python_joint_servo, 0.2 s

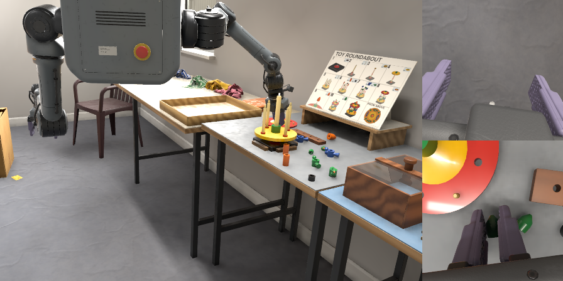R joints 99 7 128 92 38 -8 38, 448 -612 841, 23 -26 -94, -74 -68 0, 18. L joints 7 4 23 93 4 -87 -28, 479 454 755, 21 11 -97, 1 -99 -11, 94. Torso joints 409. Base. Camera -1173 -177 1300, 94 -7 -32, -6 -100 4
right.servo_j([1.730, 0.130, 2.228, 1.602, 0.669, -0.136, 0.672])
right.gripper.move(0.018)
left.servo_j([0.114, 0.066, 0.408, 1.629, 0.076, -1.518, -0.487])
left.gripper.move(0.094)
torso.move(0.409)
base.move(0.000, 0.000, 0.000)

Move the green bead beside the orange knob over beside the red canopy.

right.servo_j([1.695, 0.069, 2.216, 1.617, 0.677, -0.166, 0.732])
right.gripper.move(0.000)
left.servo_j([0.114, 0.064, 0.408, 1.635, 0.076, -1.524, -0.488])
torso.move(0.407)
